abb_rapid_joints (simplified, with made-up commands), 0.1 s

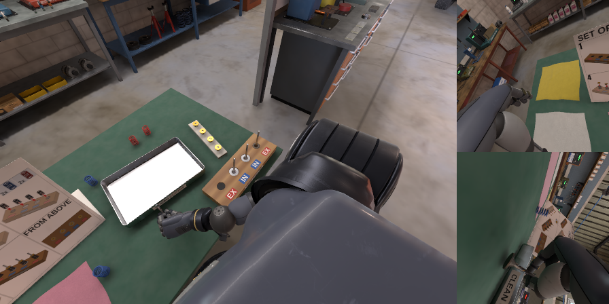R joints -5 40 -58 120 -47 -29 -6, 376 -60 54, 90 -6 -42, 6 100 0, 0, tips 16 38 124, 17 55 126, 7 45 63, -11 43 56, -22 42 51. L joints 75 112 -68 119 73 -68 47, 370 560 341, 0 0 -100, -82 -57 0, 96, tips 15 12 123, 21 -106 124, 4 -106 125, -13 -107 122, -28 -104 102. Torso joints 824. Base. Head -50 55. Camera 97 -55 675, 37 -44 -82, -77 -64 0
T_ROB_R: MoveAbsJ [-5.4,39.7,-57.8,119.7,-47.0,-28.6,-5.8], v10, fine, tool0;
T_ROB_R: g_MoveTo 0.0;
T_ROB_R: Set_thumb [16.0,38.3,123.9];
T_ROB_R: Set_index [16.5,55.4,125.6];
T_ROB_R: Set_middle [6.7,45.0,63.1];
T_ROB_R: Set_ring [-10.6,42.7,55.7];
T_ROB_R: Set_little [-22.0,41.5,51.2];
T_ROB_L: MoveAbsJ [75.4,112.4,-68.3,119.2,72.6,-67.8,47.2], v10, fine, tool0;
T_ROB_L: g_MoveTo 96.0;
T_ROB_L: Set_thumb [15.1,12.0,123.1];
T_ROB_L: Set_index [21.1,-105.7,124.2];
T_ROB_L: Set_middle [4.0,-106.2,125.3];
T_ROB_L: Set_ring [-12.5,-106.9,121.6];
T_ROB_L: Set_little [-28.1,-104.4,102.2];
Set_torso [824.5];
Set_base [0.0,0.0,0.0];
Set_head [-50.0,54.9];

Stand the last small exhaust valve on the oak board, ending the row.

T_ROB_R: MoveAbsJ [-6.4,39.7,-57.6,120.0,-47.8,-28.5,-5.5], v40, fine, tool0;
T_ROB_R: Set_thumb [17.1,46.2,121.3];
T_ROB_R: Set_index [17.8,46.5,122.5];
T_ROB_R: Set_middle [6.7,44.9,62.9];
T_ROB_R: Set_ring [-10.8,43.0,55.2];
T_ROB_R: Set_little [-21.2,40.6,52.0];
